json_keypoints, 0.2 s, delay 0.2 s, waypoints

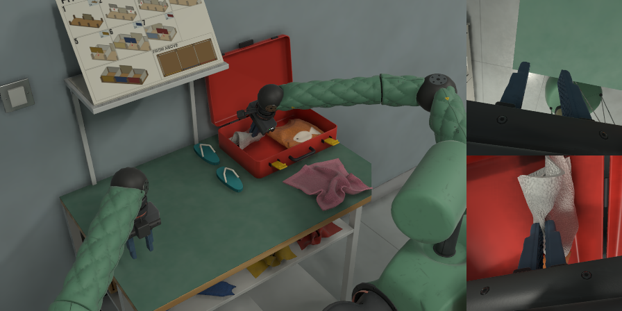R 963 -164 883, 48 0 -88, 88 1 48, 5. L 616 434 941, -1 0 -100, 1 -100 0, 36. Camera -407 791 1978, 69 -43 -58, -55 -83 -3
{"right": {"points": [905.8, -163.3, 988.9, 952.1, -163.7, 877.4, 974.3, -163.6, 889.5]}, "left": {"points": [616.6, 434.4, 1061.2, 616.1, 405.7, 941.3, 615.8, 462.2, 941.0]}}

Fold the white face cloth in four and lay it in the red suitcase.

{"right": {"points": [883.4, -163.9, 969.4, 933.8, -164.0, 859.8, 954.8, -163.9, 872.2]}, "left": {"points": [617.1, 435.0, 1060.9, 616.6, 406.3, 941.0, 616.3, 462.8, 940.8]}}
